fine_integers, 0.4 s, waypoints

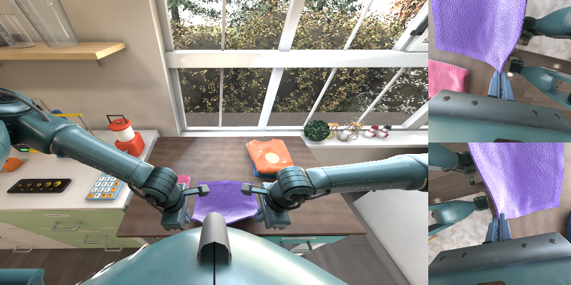R 283 -145 888, 0 16 -99, 100 -1 0, 3. L 280 90 886, -1 -15 -99, -100 0 1, 3. Base. Head 0 43. Camera 112 0 1378, 73 0 -68, 0 -100 0
28307,-14499,88762,-21481,-21309,-1701,289,27964,8977,88627,21458,-21377,1465,263,0,0,0,12,7528

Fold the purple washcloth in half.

30866,-14852,89277,-21503,-21335,-1769,329,30784,8811,89153,21442,-21389,1461,66,8,39,0,12,7534
